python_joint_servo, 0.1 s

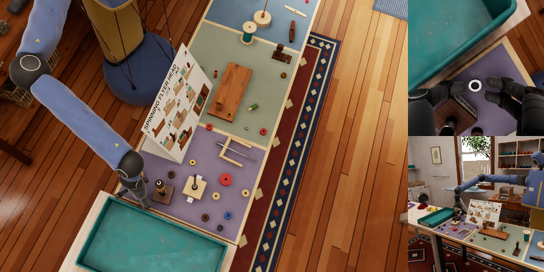R joints 102 58 -122 66 -72 14 -60, 805 -735 22, 0 0 -100, -93 38 0, 33, tips 0 -28 158, 15 27 160, -15 27 160. Torso joints 645. Base. Camera 1157 -828 1430, -20 30 -93, 78 63 3
arm.servo_j([1.786, 1.019, -2.135, 1.154, -1.264, 0.251, -1.040])
arm.gripper.move(0.033)
arm.move_thumb(0.000, -0.028, 0.158)
arm.move_index(0.015, 0.027, 0.160)
arm.move_middle(-0.015, 0.027, 0.160)
torso.move(0.645)
base.move(0.000, 0.000, 0.000)

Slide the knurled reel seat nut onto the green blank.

arm.servo_j([1.780, 1.016, -2.141, 1.150, -1.252, 0.254, -1.038])
arm.move_index(0.015, 0.028, 0.160)
arm.move_middle(-0.015, 0.028, 0.160)
torso.move(0.646)
